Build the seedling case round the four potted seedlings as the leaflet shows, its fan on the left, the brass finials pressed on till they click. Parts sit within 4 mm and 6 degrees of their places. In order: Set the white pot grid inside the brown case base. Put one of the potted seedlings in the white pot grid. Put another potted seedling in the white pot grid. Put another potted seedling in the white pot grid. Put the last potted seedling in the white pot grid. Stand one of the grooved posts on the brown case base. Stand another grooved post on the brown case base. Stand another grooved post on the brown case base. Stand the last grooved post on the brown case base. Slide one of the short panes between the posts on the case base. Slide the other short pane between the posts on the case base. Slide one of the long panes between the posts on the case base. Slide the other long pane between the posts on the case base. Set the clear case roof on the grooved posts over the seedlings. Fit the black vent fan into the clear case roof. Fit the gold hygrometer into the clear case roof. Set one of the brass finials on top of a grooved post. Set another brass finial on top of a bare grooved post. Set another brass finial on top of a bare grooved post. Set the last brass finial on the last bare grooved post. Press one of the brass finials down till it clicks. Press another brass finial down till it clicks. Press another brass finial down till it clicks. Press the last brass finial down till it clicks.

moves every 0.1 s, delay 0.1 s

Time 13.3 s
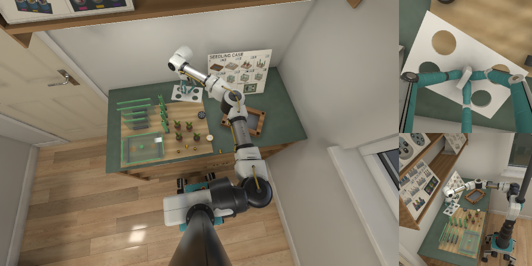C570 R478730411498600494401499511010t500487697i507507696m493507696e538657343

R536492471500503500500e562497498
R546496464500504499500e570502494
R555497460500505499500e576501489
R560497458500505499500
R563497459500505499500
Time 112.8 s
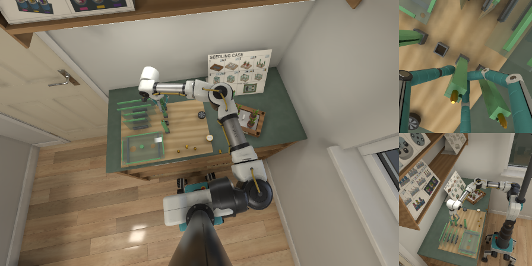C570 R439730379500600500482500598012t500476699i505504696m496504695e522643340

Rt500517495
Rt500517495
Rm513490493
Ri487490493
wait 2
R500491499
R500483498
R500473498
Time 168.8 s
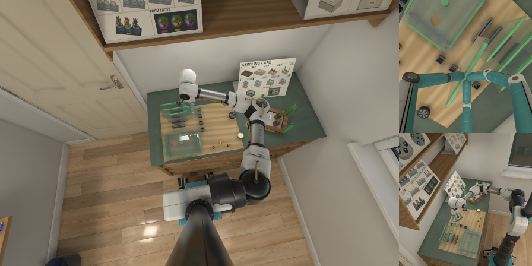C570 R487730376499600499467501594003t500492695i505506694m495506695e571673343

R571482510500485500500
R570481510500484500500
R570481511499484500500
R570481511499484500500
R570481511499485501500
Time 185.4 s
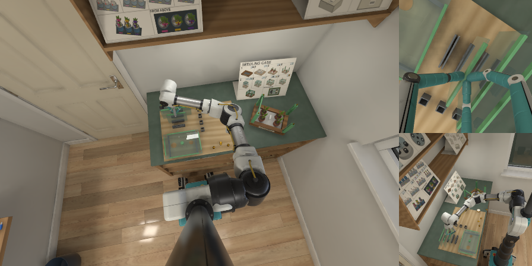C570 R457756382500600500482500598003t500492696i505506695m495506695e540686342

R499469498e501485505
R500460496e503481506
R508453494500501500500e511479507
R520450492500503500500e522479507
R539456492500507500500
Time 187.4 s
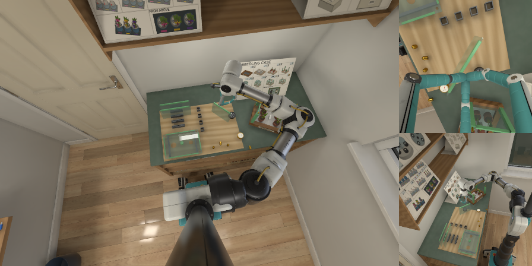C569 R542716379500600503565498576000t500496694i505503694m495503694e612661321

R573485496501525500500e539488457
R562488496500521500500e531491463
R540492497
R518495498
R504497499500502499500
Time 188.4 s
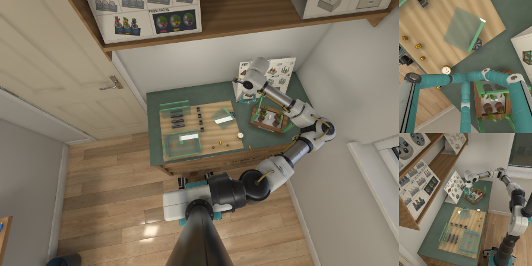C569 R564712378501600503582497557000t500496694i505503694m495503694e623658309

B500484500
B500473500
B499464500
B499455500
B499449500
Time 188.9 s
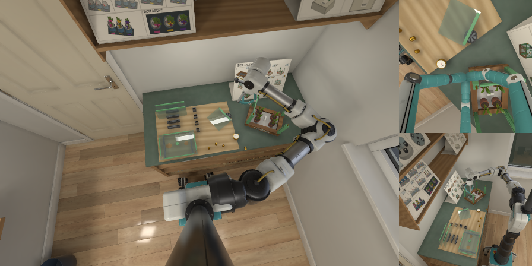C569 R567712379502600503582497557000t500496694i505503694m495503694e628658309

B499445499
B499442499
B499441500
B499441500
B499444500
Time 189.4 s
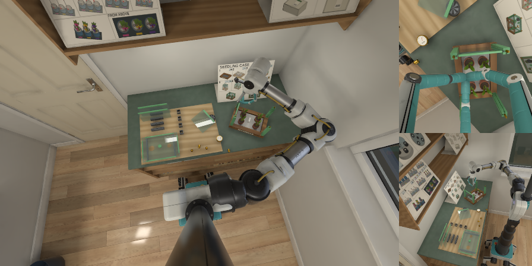C569 R566712378501600503582498557000t500496694i505503694m495503694e621658308

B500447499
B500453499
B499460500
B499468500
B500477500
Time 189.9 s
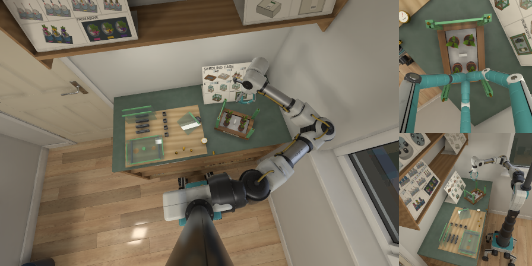C570 R562712378501600503582498557000t500496694i505503694m495503694e620658309

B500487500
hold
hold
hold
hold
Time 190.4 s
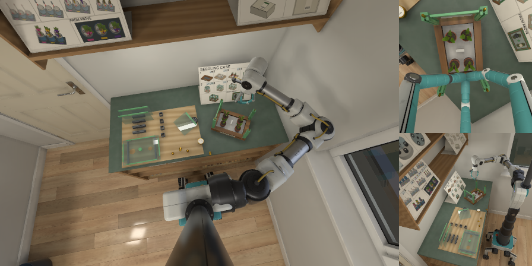C569 R562712378501600503582497557000t500496694i505503694m495503694e621658310

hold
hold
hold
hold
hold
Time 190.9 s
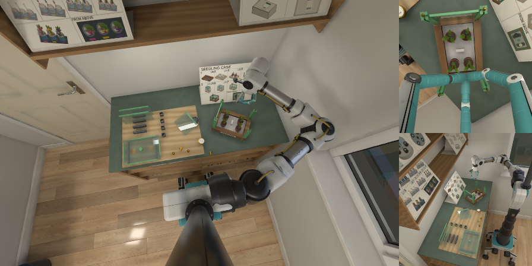C569 R564712378501600503582497557000t500496694i505503694m495503694e623658309

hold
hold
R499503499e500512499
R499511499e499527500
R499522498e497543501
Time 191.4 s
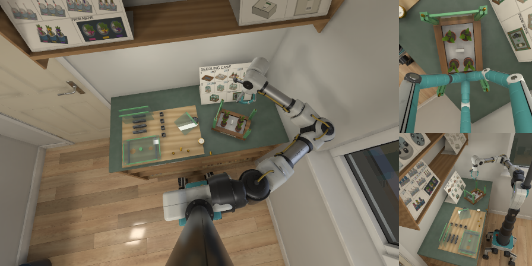C569 R564713378501600503582497557000t500496694i505503694m495503694e623660309

R499529499e497550501
R499531498e496553501
R499527499e496551502
R499520498e495545502
Re496531502
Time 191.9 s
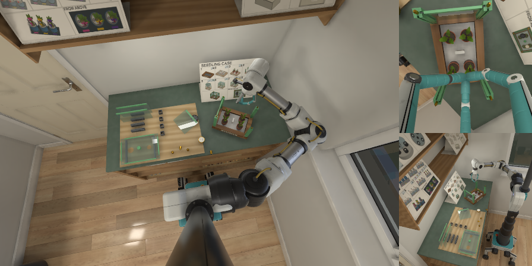C569 R564713377501600503582498557000t500496694i505503694m495503694e621666309

R499503499
hold
hold
hold
R488502502499497500500t500490504i511506505m489506505e497496505
R476504506499493501500t500482505i515508505m486508505e492491512
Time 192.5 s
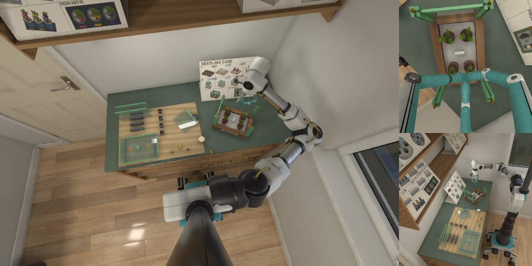C569 R564712377501600503582497557000t500496694i505503694m495503694e620670310

R465507510498484503500t500483505i514508505e488488517
R461508512497476505500e487487518
R464508511496471507500e486493517
R468508510496468508500e485499516
R471508510497467509500e485505514
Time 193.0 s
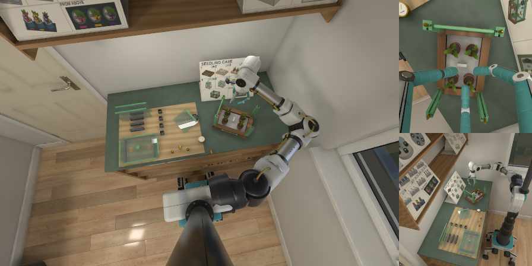C569 R553715381497600499568503574031t500478700i519511700m481511699e615667317

R472508509497466510500e485507513
R473508509498466511500e485507513
R473508509499466511500
R473509509500466511500
R473509509501467512500
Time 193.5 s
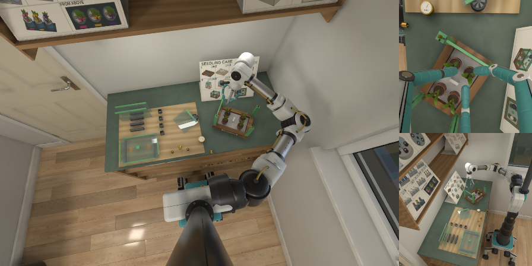C570 R541719384485598490526513596031t500478700i519511700m481511699e608669323

R473510508501467512500
R473510508502467513500
R474511508503467513500
R474512508503468514500
R474512508504468514500
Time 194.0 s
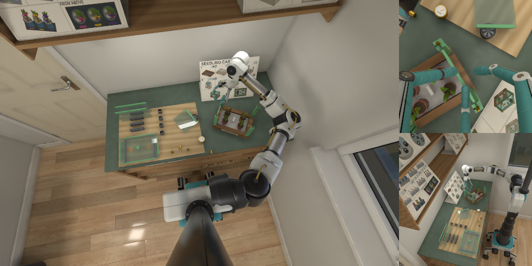C570 R529723388474595481474512596031t500478700i519511700m481511699e599674328

R474513508505468515500
R474513509506469516500
R474513508506469516500
R474513508506469517500
R474514508507470517500
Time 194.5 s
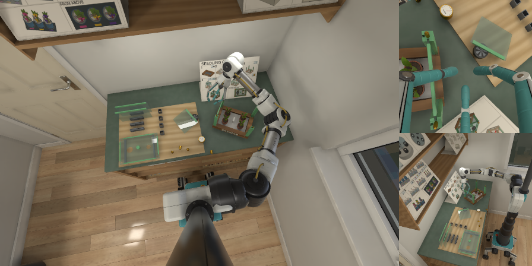C570 R519728391465590474438498578031t500478700i519511700m481511699e592678332

R475515508508470517500
R475515508509471518500
R476515507510471519500
R475516507510472519500e472506509
R476517507510472519500
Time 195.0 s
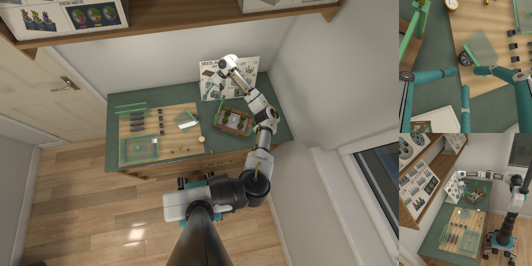C570 R509734394456583467415473545031t500478700i519511700m481511699e582682336

R476516507511473520500
R476517507512474521500
R476517507512474521500
R476518506513475521500
R477518506513476521500
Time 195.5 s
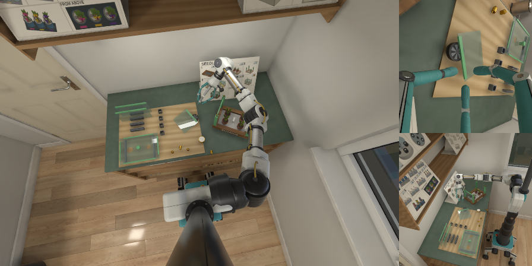C570 R499741397447575459417445507031t500478700i519511700m481511699e569685339

R479520502513478521500
R481522497513479520500
R483529488513480520500
R485535479513482519500
R488537475510487514500
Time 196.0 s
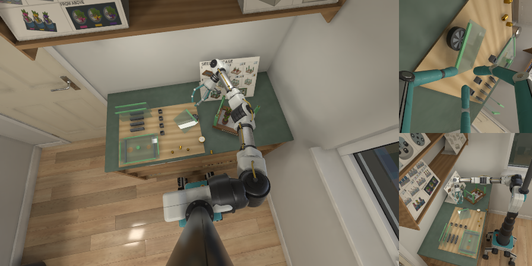C570 R491749398440565454439425473031t500478700i519511700m481511699e553685341

R490532476506492508500
R494520483
R496510490
hold
hold
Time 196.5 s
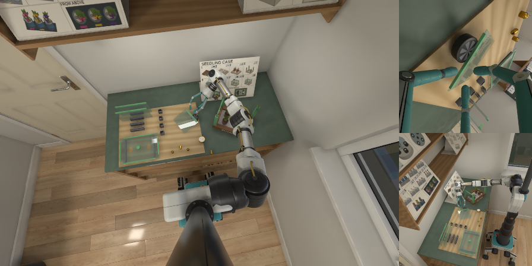C570 R487761390438562451453421460031t500478700i519511700m481511699e554694338

hold
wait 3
R501498497
hold
hold
hold
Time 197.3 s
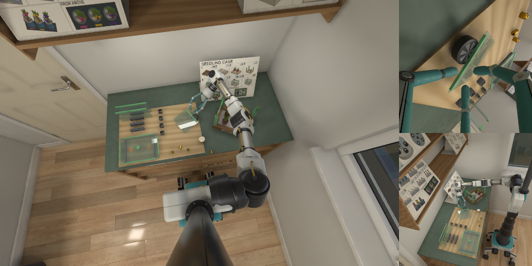C570 R487761390438562451453421460031t500478700i519511700m481511699e555695337

hold
R492505494499500499500
R486511490
R482514487498501499500
R484513487
R489508490
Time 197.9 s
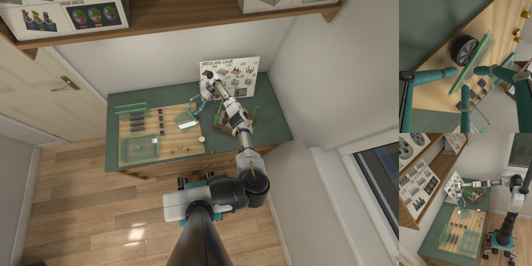C570 R484764388438562451452421461031t500478700i519511700m481511699e553697336

R494504493500500500500
hold
hold
hold
Rt500508501i491495500m507496501
Rt500517495i485491495m515491495
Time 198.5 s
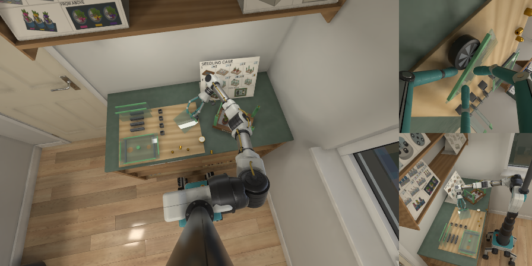C570 R482766386438561451452421462031t500478700i519511700m481511699e553698336

Rt500517495i485491495m515491495
Rt500517494i485491494m515492494
Rt500517493i486490493m514491493
Ri488489493m512489493
Ri490488494
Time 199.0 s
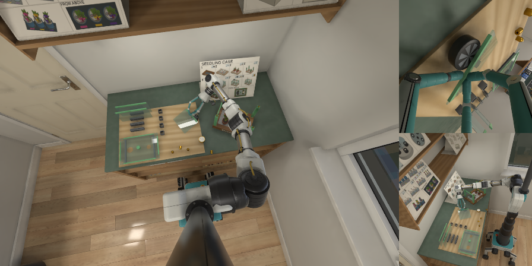C570 R482766386438561451452421462004t500491697i505506696m495506696e553698336

hold
Ri491489495
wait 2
R498495498502500498500e506497501
R497491497503500496500
R496487496505500494500
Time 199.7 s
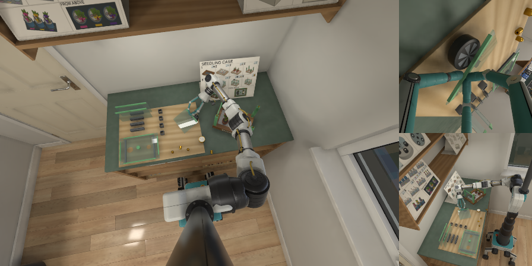C570 R482766386439562451452422461003t500490697i505505696m495505695e553698336

R495485495505500493500
R494484493506500492500
R493483493506500492500
R492482492507500491500
R491481491507500491500
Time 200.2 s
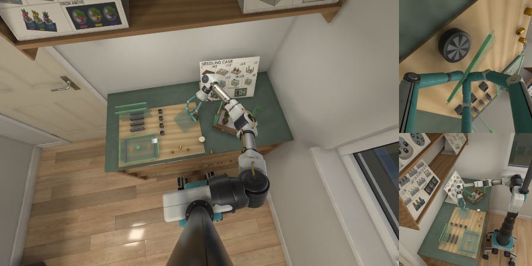C570 R480761385446571456444430455003t500491697i505505696m495505695e561698335

R489480490508500491500
R488480490508500490500
R487480489508500490500
R486480488508500489500
R485481487509500489500
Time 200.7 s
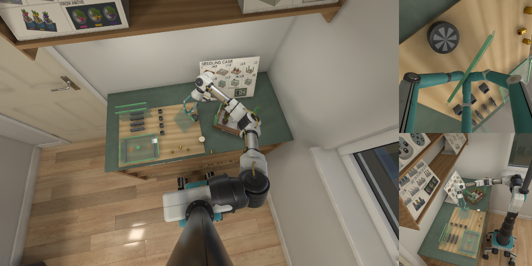C570 R477754382456582464436443449002t500491696i505505696m495505695e565697335

R484482487509500489500
R483483486509500489500
R482483486509500489500e491488508
R482485486508500489500
R482486485508500489500
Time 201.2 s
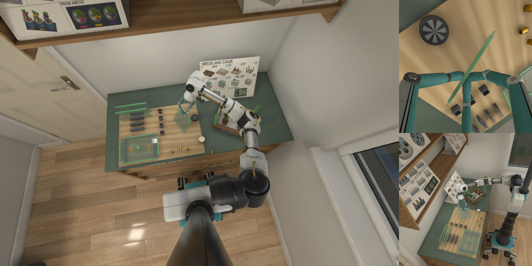C570 R471748378471593476427463442002t500492696i505505696m496505695e563692337

R481488485508500489500
R481489485508500489500
R482491485508500489500
R482492486508500490500
R483494486508500490500
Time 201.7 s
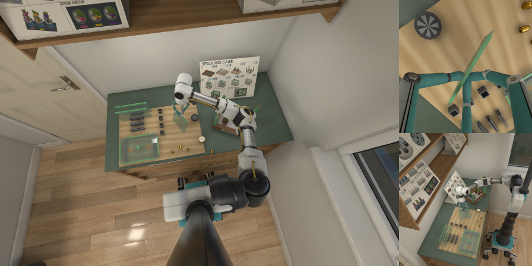C570 R465744373486598487423481439002t500492696i505505696m496506695e556689340

R483494487507500491500
R485495487507500492500
R486496488506500493500
R487497489505500493500e483490504
R489498491505500494500e486489504
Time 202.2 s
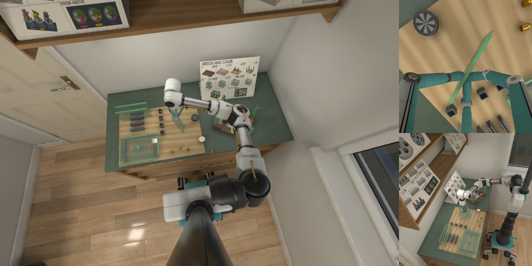C570 R460743369497600496422495438002t500492696i505505696m496506695e548686342

R492499493e489490504
hold
hold
hold
R499499499500500500500
hold
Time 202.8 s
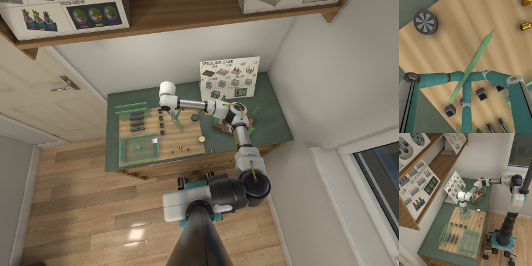C570 R459743368500600499422500438002t500492696i505506696m496506695e546684342

R499500499
R499502499
R499503499
hold
R499499499
R500498498
hold
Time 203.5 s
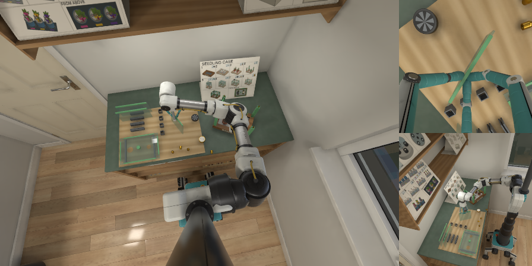C570 R459744368500600499422499438002t500492696i505506696m496506695e545684342

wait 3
Rt500514495
R498500497t500507498i496495498m505495498
R497500496t500499500i500500501m499500500
R495500494i501500500
R493500493t500499500i502501500m498501500
R492499493t500499500
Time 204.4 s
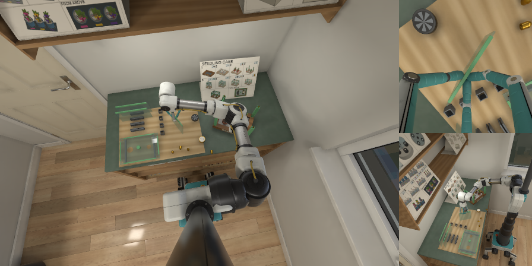C570 R458744367500600499422500438006t500490697i505506697m494506696e545684342

R492499493t500497500i503501500m498502500
R492498494t500491501i509503501m493503501
R494498494t500491502i510503502m491503503
R496498495i509503502m491502503
R499498495501499500500t500497502i505502502m494502502
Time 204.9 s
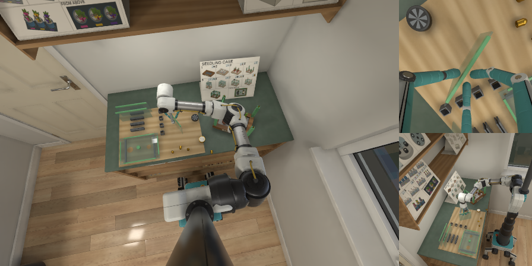C570 R456744365500600499422500438022t500481698i514509697m487509697e543685342

R501497495t500498501e505497501
R503497494e506492503
R503496495i501500500e507489504
R502497495e506488504
R501498496
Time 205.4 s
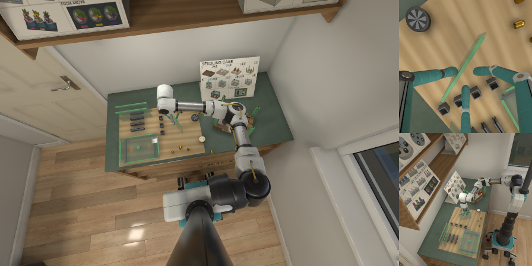C569 R456743363500600500422500437031t500478699i519511699m481511699e545682343

hold
hold
hold
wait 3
R499500500
hold
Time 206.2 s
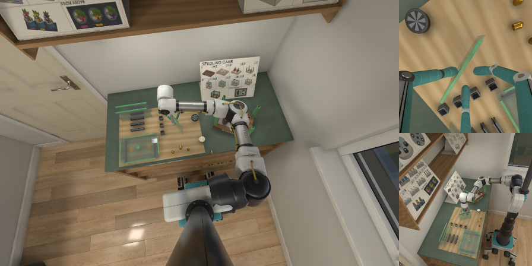C570 R457743363500600500422500437032t500478699i519511699m481511699e545681343

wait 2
R499499498
hold
Rt500508501i492495501m507496501
Rt500517495i485491495m515491495
Rt500517495i485491495m515491495
